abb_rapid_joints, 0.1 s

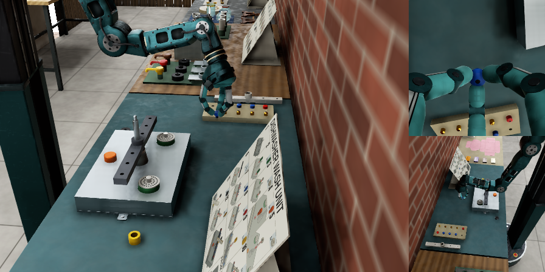R joints 10 14 90 -26 -77 -135, 488 -118 949, -3 4 -100, -56 82 5, 13, tips 0 -14 152, 14 8 152, -12 7 152. Torso joints 839. Base. Camera 335 -1260 1504, 9 87 -49, 99 -10 0
MoveAbsJ [10.3,14.2,90.0,-26.2,-77.4,-135.1], vmax, fine, tool0;
g_MoveTo 12.8;
Set_thumb [0.0,-14.4,152.1];
Set_index [13.8,8.0,152.3];
Set_middle [-11.8,6.8,152.0];
Set_torso [839.4];
Set_base [0.0,0.0,0.0];

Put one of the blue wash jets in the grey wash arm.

MoveAbsJ [19.3,11.5,94.9,-23.7,-77.4,-140.5], vmax, fine, tool0;
g_MoveTo 0.5;
Set_thumb [0.0,-6.1,148.0];
Set_index [3.7,-0.1,146.3];
Set_middle [-2.7,1.8,147.0];
